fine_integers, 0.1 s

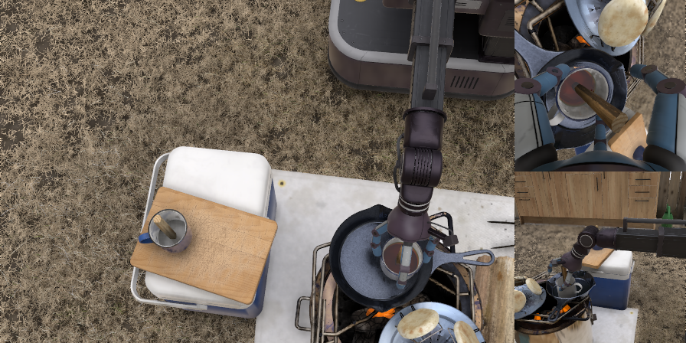R 56 819 459, 1 59 -81, 87 39 30, 97, tips 0 -56 146, 49 28 146, -49 28 147. Camera 181 1115 1896, 13 -30 -94, -99 -14 -9
5631,81890,45931,-13882,-23537,-7734,9688,0,-5620,14648,4852,2829,14647,-4932,2849,14680

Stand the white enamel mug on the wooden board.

5649,81896,45940,-13881,-23535,-7742,8799,0,-5977,14649,4263,2485,14647,-4394,2506,14680
